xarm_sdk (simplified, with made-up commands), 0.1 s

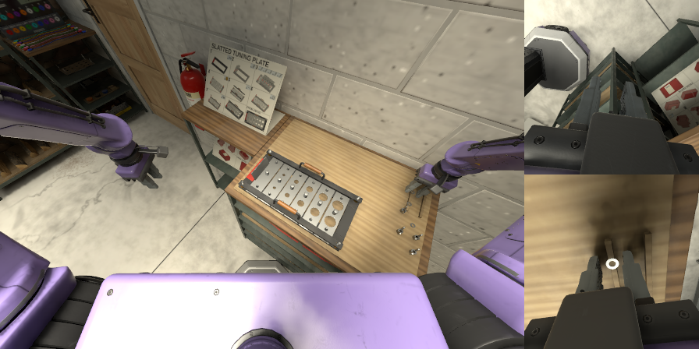R 420 -584 28, 0 0 -100, -57 -82 0, 28. L 409 353 131, -1 0 -100, 100 -4 -1, 28. Base. Head 0 58. Camera 119 0 629, 53 0 -85, 0 -100 0
right.set_servo_cartesian([419.6, -584.0, 27.6, 179.9, 0.1, -34.6])
right.set_gripper_position(257)
left.set_servo_cartesian([408.7, 353.4, 130.7, -179.7, 0.0, 87.8])
left.set_gripper_position(256)
base.move(0.0, 0.0, 0.0)
head.move(-0.1, 58.0)

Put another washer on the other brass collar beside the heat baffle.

right.set_servo_cartesian([419.6, -584.1, 27.4, 180.1, -0.2, -34.6])
left.set_servo_cartesian([408.6, 353.5, 130.6, -179.7, 0.1, 87.8])
